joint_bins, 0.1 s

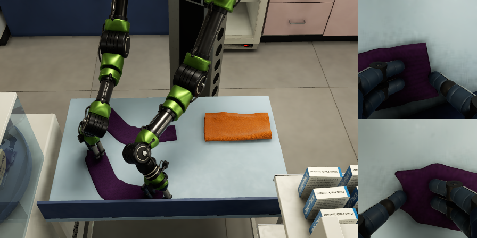R joints -24 41 39 -31 -104 -54, 617 -46 145, 0 0 -100, 24 97 0, 27, tips 0 -22 146, 12 22 146, -12 23 146. L joints -1 33 52 -40 -88 -85, 655 285 145, 0 0 -100, -3 100 0, 28, tips 0 22 146, 12 -24 146, -12 -22 146. Torso joints 658. Base. Camera 1238 735 1433, -56 -34 -76, -53 85 0

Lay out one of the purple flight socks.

128 128 128 128 128 128 37 128 129 128 128 128 128 128 128 128 128 128 128 128 127 128 40 128 127 128 128 129 128 128 129 128 128 128 128 128
